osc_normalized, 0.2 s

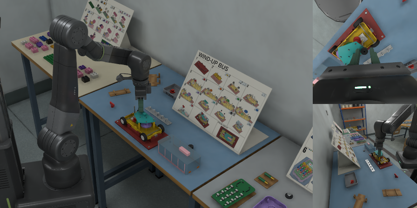R 421 194 893, 0 0 -100, 17 99 0, 29. Base. Camera 129 -1336 1980, 19 80 -57, 97 -23 0

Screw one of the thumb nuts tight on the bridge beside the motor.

[-0.006, -0.006, 0.119, 0.005, 0.000, 0.553, 0.46, 0.000, 0.000, 0.000]
